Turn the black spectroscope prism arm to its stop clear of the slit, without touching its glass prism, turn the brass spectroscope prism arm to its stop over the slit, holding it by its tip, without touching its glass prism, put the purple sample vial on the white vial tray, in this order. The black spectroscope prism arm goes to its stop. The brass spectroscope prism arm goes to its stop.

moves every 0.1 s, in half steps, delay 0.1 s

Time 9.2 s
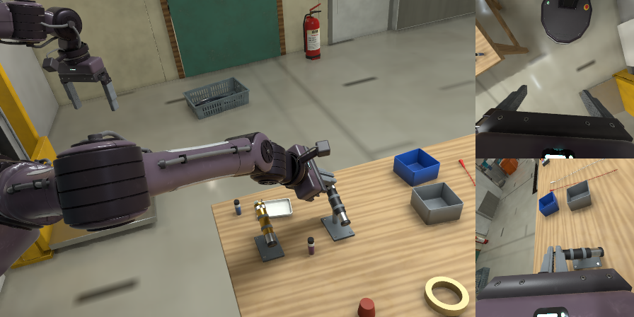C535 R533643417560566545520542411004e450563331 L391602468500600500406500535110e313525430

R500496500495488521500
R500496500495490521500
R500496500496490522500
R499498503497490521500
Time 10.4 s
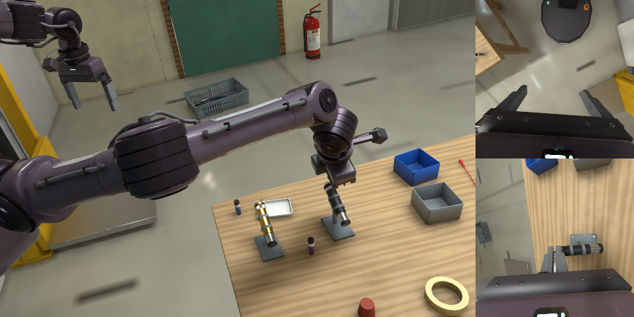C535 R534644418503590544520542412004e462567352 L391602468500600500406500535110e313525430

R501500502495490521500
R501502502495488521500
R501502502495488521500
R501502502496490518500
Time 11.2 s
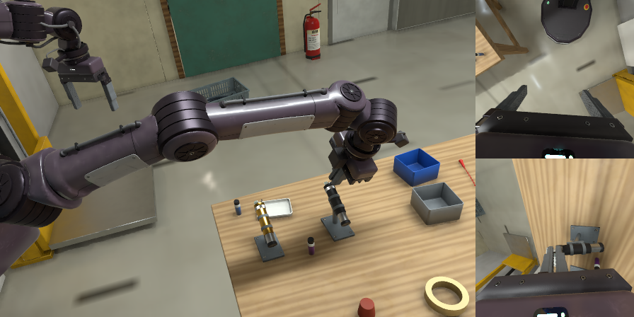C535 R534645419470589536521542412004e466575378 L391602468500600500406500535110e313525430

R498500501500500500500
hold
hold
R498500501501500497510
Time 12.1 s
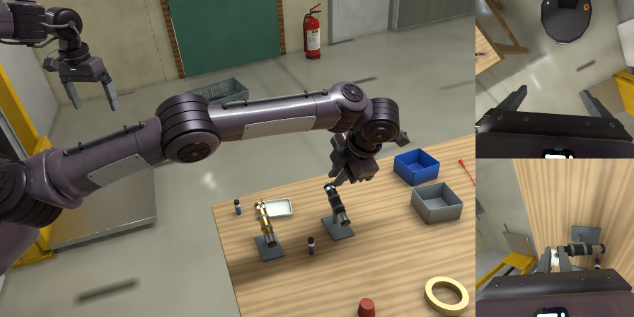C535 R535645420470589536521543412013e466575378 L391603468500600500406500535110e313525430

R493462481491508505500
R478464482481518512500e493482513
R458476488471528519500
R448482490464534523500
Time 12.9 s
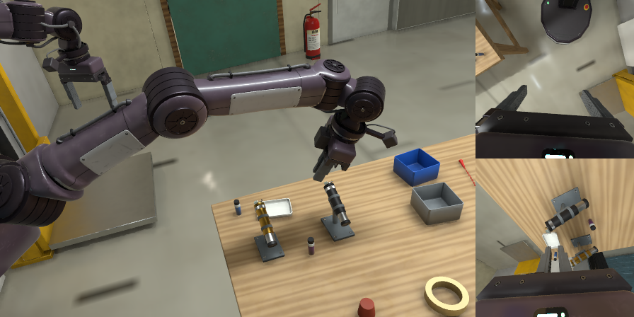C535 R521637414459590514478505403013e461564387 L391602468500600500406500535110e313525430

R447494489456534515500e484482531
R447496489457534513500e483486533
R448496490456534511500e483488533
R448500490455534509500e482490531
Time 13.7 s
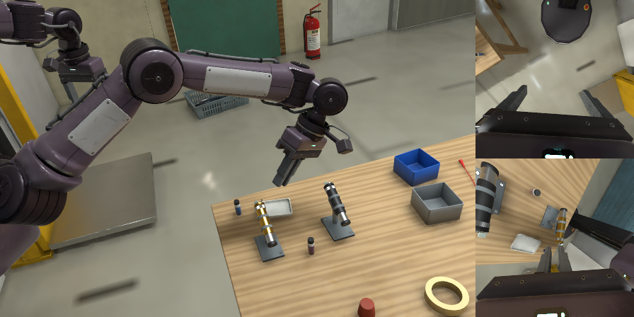C535 R500637410444580480439444444013e452556399 L391602468500600500406500535110e313525430

R469530491480496526500e514552529
R478528493489492526500e519552515
R485518492494492519500e514536506
R487508493498494510500
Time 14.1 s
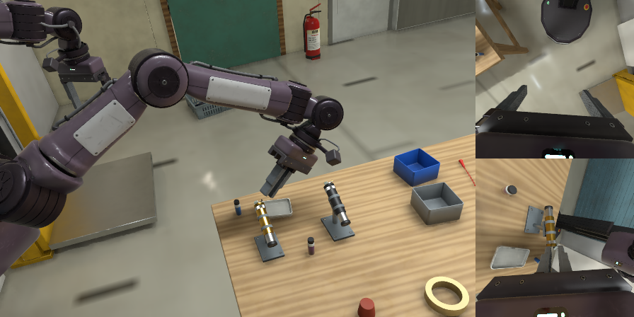C535 R494643409432566468450427454013e454564403 L392603468500600500406500535110e313525430

hold
hold
hold
hold
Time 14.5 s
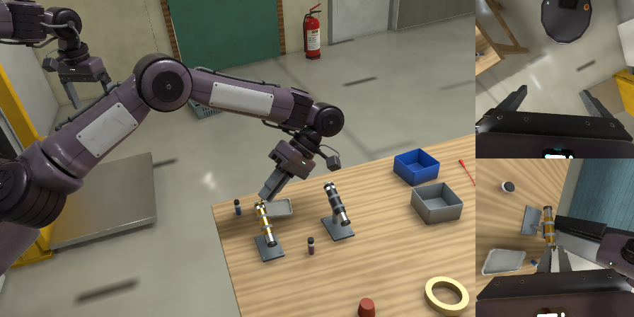C535 R493643408431564466453425453013e454565403 L391602468500600500406500535110e313525430

hold
hold
R496498500
hold
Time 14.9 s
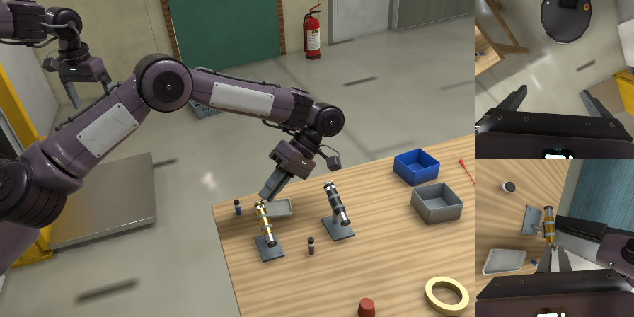C535 R493643408431564466453425453013e454565403 L391602468500600500406500535110e313525430

R497500499
hold
hold
R495500498501500502500
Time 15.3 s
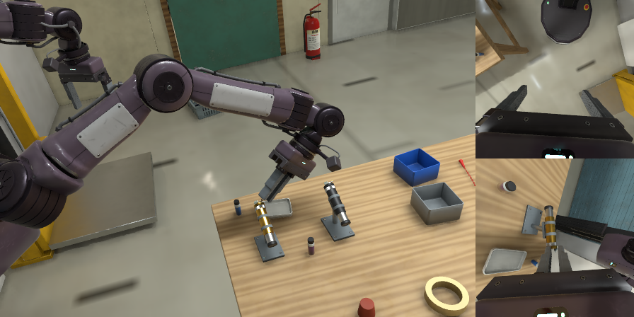C535 R493644408431564466453425453013e455565403 L391602468500600500406500535110e313525430

R494504496500500504500
R493504495
R493502495e506506495
Re505504493
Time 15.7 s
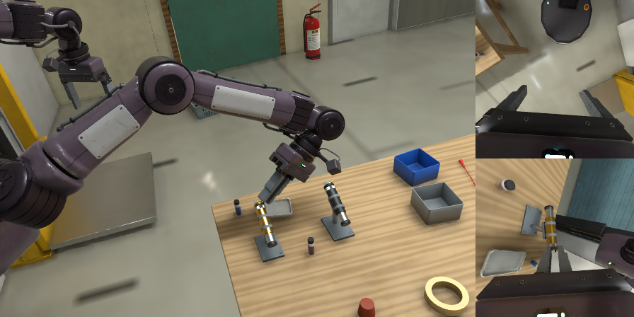C535 R492645408430562466455424453013e455566403 L391603468500600500406500535110e313525430

hold
hold
hold
R495498498
R492498497500498500497
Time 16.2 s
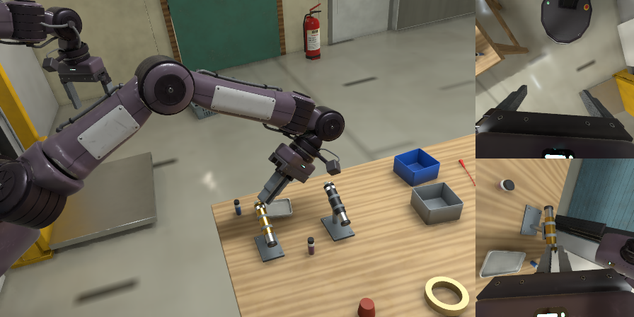C535 R492645408430563466455424453013e455565402 L391602468500600500406500535110e313525430

hold
hold
hold
R496498497500500500497
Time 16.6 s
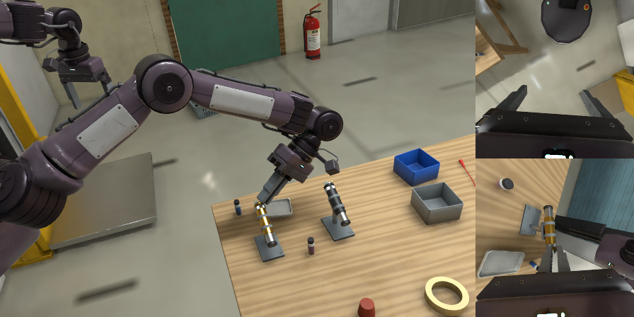C535 R492645408430563466455424453010e455565402 L391602468500600500406500535110e313525430

hold
R496498497500500500497
hold
hold
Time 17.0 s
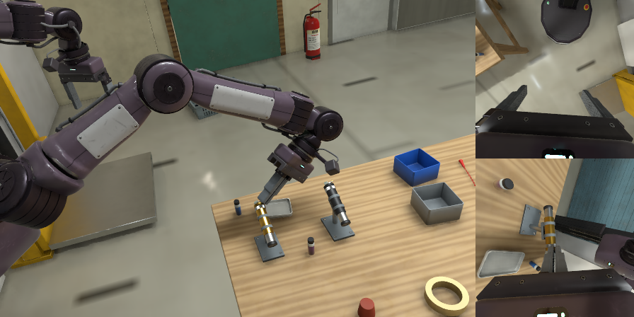C535 R492645408430562466455424453002e455565402 L391602468500600500406500535110e313525430

R496498497500500500507
hold
hold
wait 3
R496498496e504502494
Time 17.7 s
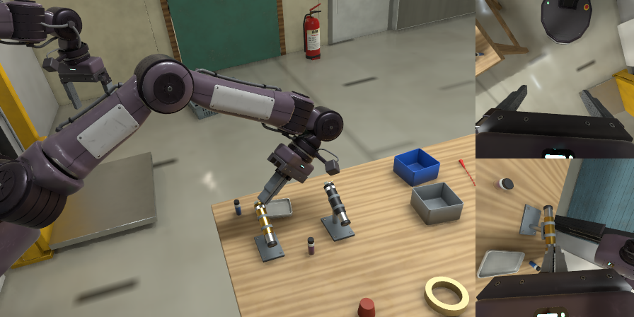C535 R492645408430562466455424453003e455565402 L391602468500600500406500535110e313525430

R496498496501502497500e504496487
R496496496502504495500e502492490
R496496496503504492500
R496496496501504488500
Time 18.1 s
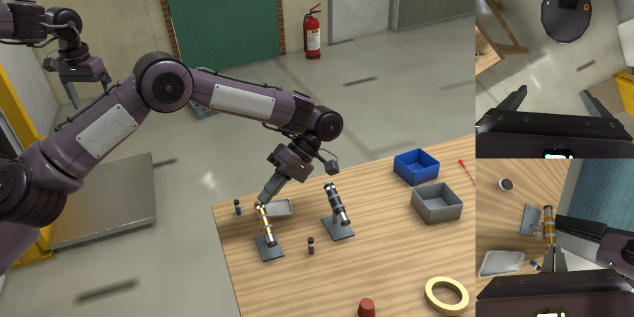C535 R492645408431565468453426453003e455562400 L391602468500600500406500535110e313525430

R496496496502506486500
R496496496503508480500
R495496494505512475500
R493496495506514472500
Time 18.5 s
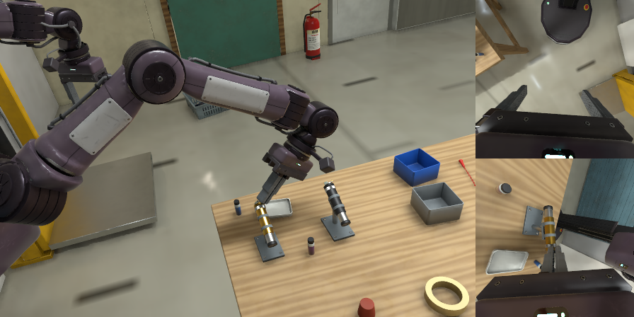C535 R491644407439574473440434454003e452553396 L391602468500600500406500535110e313525430

R493496495506514472500
R493496495504514473500
R493496495504514473500
R493496495506514472500
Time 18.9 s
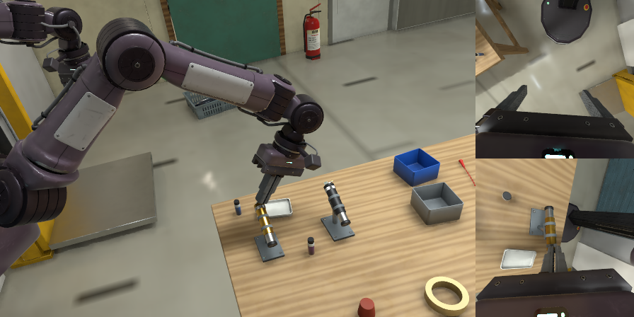C535 R491644407454587483423451459003e447543386 L391602468500600500406500535110e313525430

R491496496508514471500
R491496496506514472500e485478440
R491496496506514472500e492488435
R491496496506514472500e492492432
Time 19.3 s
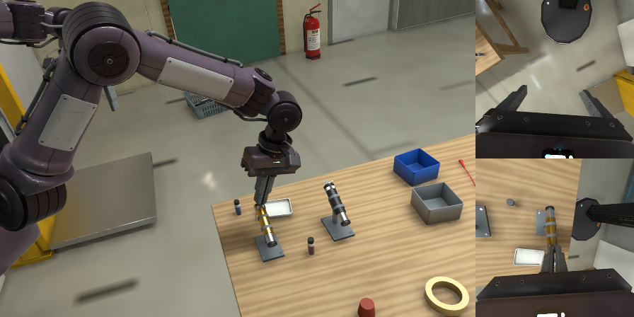C535 R490644407474596493410473465003e443537372 L391603468500600500406500535110e313525430

R491496496506514472500e494496436
R491496496503512476500e498502443
R491496496504510482500e503508453
R488496495503508487500e504510464
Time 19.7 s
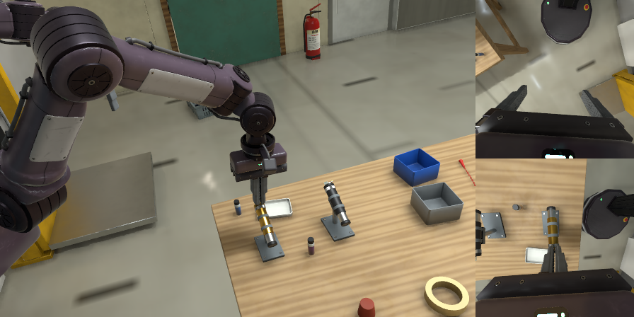C535 R490644407494600499404494474003e442536358 L391602468500600500406500535110e313525430

R488496495502506490500e504510478
hold
hold
R488496495499500503510
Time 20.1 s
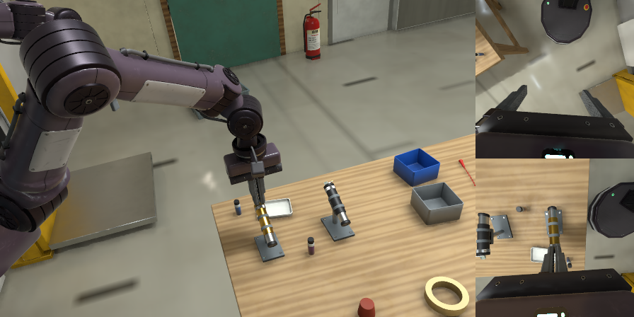C535 R490644407501600501403501477003e442537354 L392603468500600500406500535110e313525430

hold
hold
hold
hold
hold
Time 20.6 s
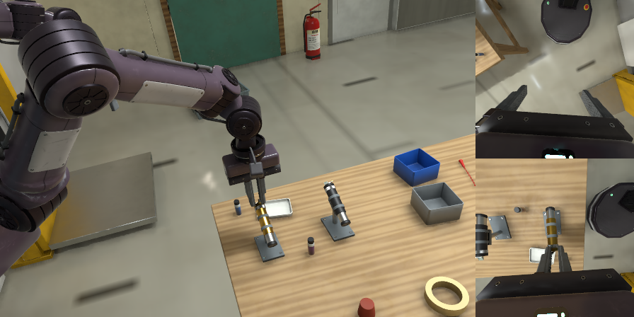C535 R489643406501600501403501477013e442537354 L391602468500600500406500535110e313525430

R497494499
R499470498e502504495
R508450494498502501509e504510482
R537474475497506499500e524528486
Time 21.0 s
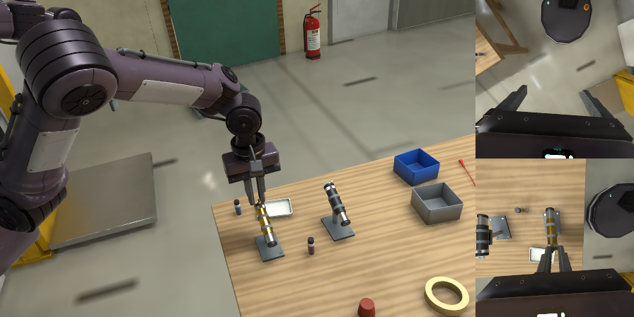C535 R490638406500600500403500478013e441538352 L391603468500600500406500535110e313525430

R564514458497510499517e538536501
R580542450498512501500e540534518
R581550452497512499512
R571550455496512497500
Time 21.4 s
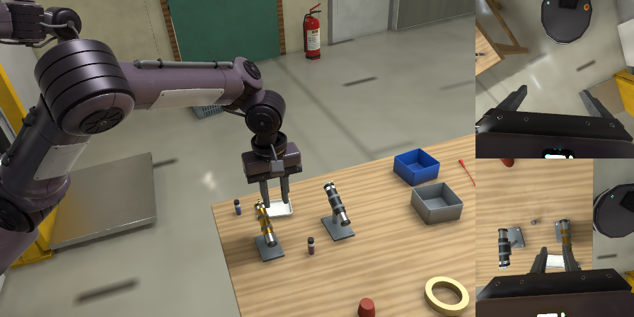C535 R507645396499600498401499486036e449545353 L392603468500600500406500535110e313525430

R558550459496510497500
R534546474499506498500
R512540489
R501522497
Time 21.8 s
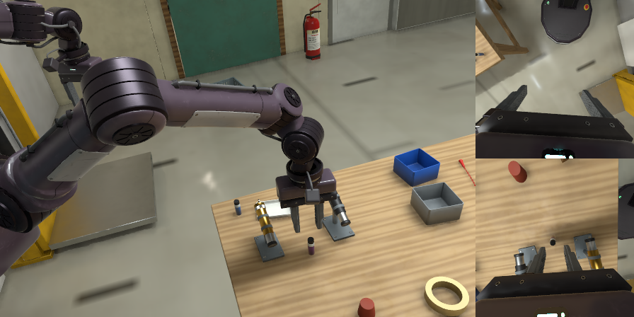C535 R515656391500600497400499491036e455552355 L391602468500600500406500535110e313525430

R497506499
hold
hold
hold
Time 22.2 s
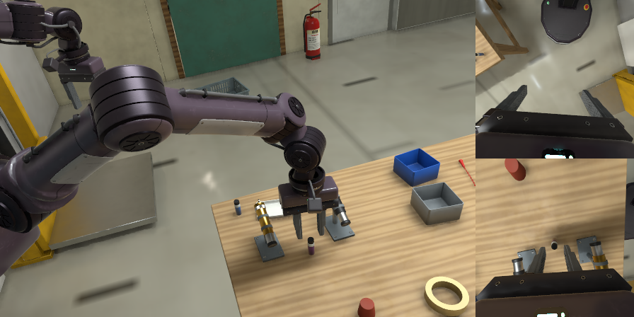C535 R515657391500600497400500491036e456553355 L391602468500600500406500535110e313525430

hold
hold
R498496501
hold
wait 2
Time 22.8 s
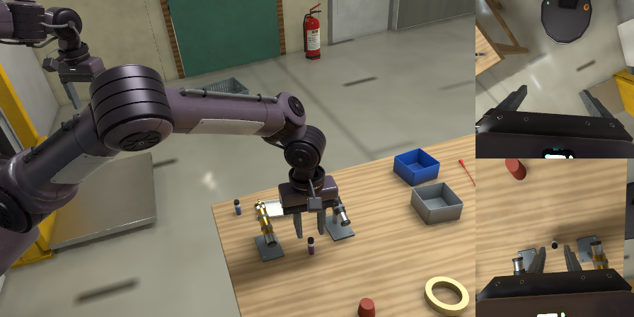C535 R516656391500600497400500491036e456553356 L391602468500600500406500535110e313525430

R496520497500500500497
R496540497
R498540496
R499530498499502498500
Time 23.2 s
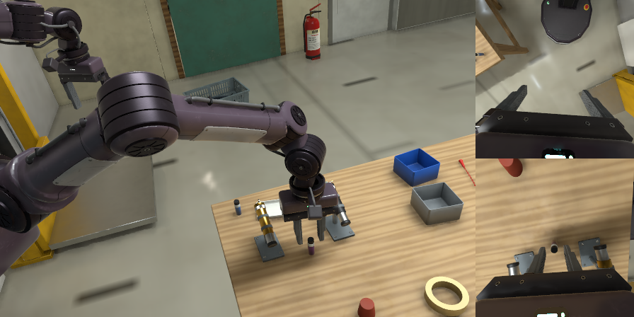C535 R516663391500600497400500491036e458557356 L391602468500600500406500535110e313525430

R497514499
R496502497500500500497
hold
R496498500500500500497
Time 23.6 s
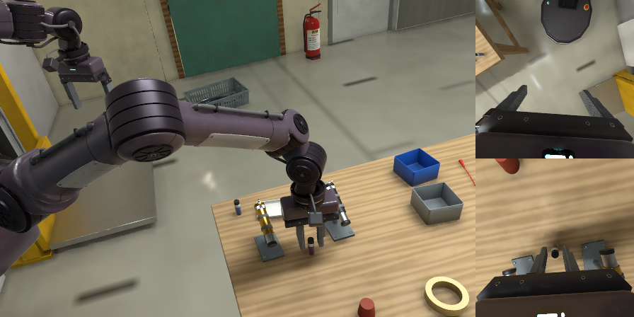C535 R516665390500600497400500491030e459558356 L391602468500600500406500535110e313525430

R497498499
R497498499500500500497
hold
R496496497500500500497
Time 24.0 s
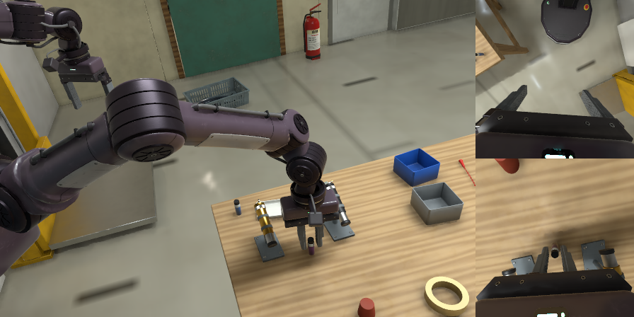C535 R516666391500600496400500491024e459558356 L391602468500600500406500535110e313525430

hold
R497498499500500500497
hold
R497498499499500498497
